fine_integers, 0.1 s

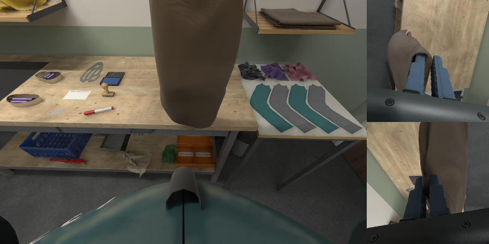R 483 -97 1180, 37 25 -89, -93 9 -36, 7. L 479 43 1223, 37 27 -89, 93 -10 35, 11. Base. Head 0 49. Camera 108 0 1184, 66 0 -75, 0 -100 0
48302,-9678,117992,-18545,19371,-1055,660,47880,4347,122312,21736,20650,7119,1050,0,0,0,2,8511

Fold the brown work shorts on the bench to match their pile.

48258,-9688,118065,-18559,19352,-1051,556,47836,4331,122366,21720,20671,7119,551,-27,1,0,21,8505
